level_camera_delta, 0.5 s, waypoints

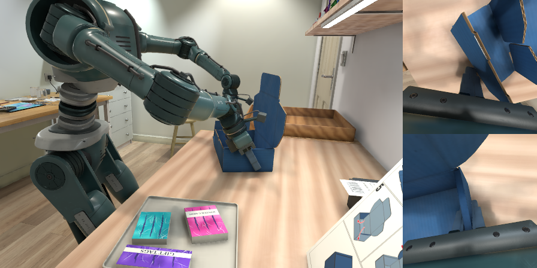R 174 321 780, 51 86 2, 5 0 -100, 9. L 124 309 1100, 1 99 -12, -65 -8 -75, 0. Base. Camera 345, 1 28 96, 100 -2 0

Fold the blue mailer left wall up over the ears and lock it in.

R499521499499500498498 L501476473493489494501
